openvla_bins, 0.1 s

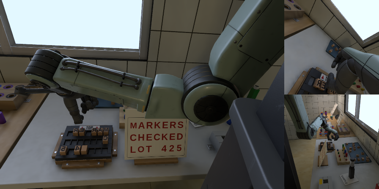R -203 78 602, 8 85 51, 3 -52 86, 10, tips 22 36 129, 24 76 131, 8 52 89, -13 48 79. Base. Camera 470, 8 -84 -54

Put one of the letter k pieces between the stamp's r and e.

125 117 145 130 133 139 21 128 128 128 128 128 128 128 128 128 128 128 128 128 128 128
